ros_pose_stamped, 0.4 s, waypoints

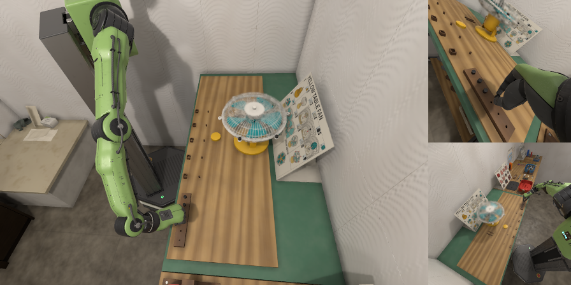R 18 -657 64, 12 0 -99, 99 3 12, 0, tips 15 39 124, 16 61 125, 6 44 64, -10 42 57. Base. Camera 69 -985 887, 22 57 -79, 90 -43 -7
pose: {position: {x: 0.0184, y: -0.6572, z: 0.0636}, orientation: {x: 0.694, y: 0.717, z: 0.043, w: 0.041}}
gripper: {position: 0.0000}
thumb: {thumb_x: 0.0154, thumb_y: 0.0394, thumb_z: 0.1238}
index: {index_x: 0.0161, index_y: 0.0612, index_z: 0.1252}
middle: {middle_x: 0.0061, middle_y: 0.0439, middle_z: 0.0639}
ring: {ring_x: -0.0100, ring_y: 0.0419, ring_z: 0.0568}
base: {forward: 0.0000, left: 0.0000, turn_left: 0.000}

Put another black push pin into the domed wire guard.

pose: {position: {x: 0.0183, y: -0.6569, z: 0.0698}, orientation: {x: 0.686, y: 0.725, z: 0.046, w: 0.035}}
thumb: {thumb_x: 0.0171, thumb_y: 0.0553, thumb_z: 0.1174}
index: {index_x: 0.0187, index_y: 0.0447, index_z: 0.1187}
middle: {middle_x: 0.0061, middle_y: 0.0449, middle_z: 0.0624}
ring: {ring_x: -0.0100, ring_y: 0.0431, ring_z: 0.0557}
